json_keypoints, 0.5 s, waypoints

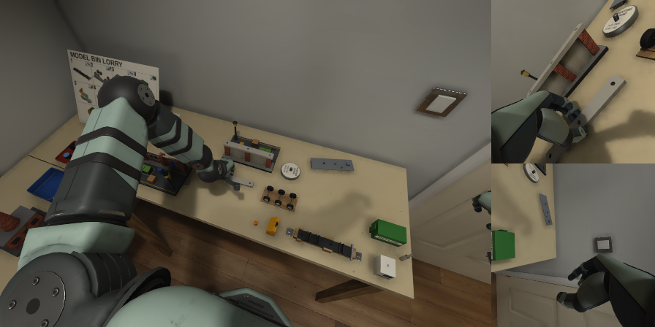R 475 -398 1111, 21 -42 -88, 90 43 1, 15, tips 13 20 105, 13 59 105, 5 36 63, -9 34 55. L 510 242 863, 0 1 -100, -100 -5 0, 17, tips 12 -24 104, 19 -54 105, 5 -54 105, -8 -35 48. Base. Head 21 55. Camera 123 25 1569, 54 21 -82, 35 -94 0
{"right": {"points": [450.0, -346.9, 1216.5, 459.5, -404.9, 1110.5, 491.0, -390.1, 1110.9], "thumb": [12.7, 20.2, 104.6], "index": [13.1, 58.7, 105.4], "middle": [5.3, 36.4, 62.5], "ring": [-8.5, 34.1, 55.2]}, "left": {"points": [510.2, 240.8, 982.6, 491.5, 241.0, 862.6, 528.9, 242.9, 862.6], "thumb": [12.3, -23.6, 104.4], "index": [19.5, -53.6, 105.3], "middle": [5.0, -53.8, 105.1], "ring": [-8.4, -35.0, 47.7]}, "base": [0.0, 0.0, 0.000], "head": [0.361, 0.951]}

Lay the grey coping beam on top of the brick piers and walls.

{"right": {"points": [450.2, -346.1, 1216.8, 459.8, -404.1, 1110.8, 491.0, -389.4, 1111.2], "thumb": [12.6, 19.7, 104.5], "index": [13.0, 57.9, 105.4], "middle": [4.8, 36.2, 61.8], "ring": [-8.5, 34.0, 55.3]}, "left": {"points": [505.2, 276.3, 1054.1, 494.7, 278.7, 934.1, 516.4, 279.8, 934.1], "thumb": [14.4, -43.9, 97.3], "index": [18.5, -43.7, 102.3], "middle": [5.0, -44.9, 101.1], "ring": [-8.4, -35.9, 47.2]}, "base": [0.1, 0.5, 0.000]}
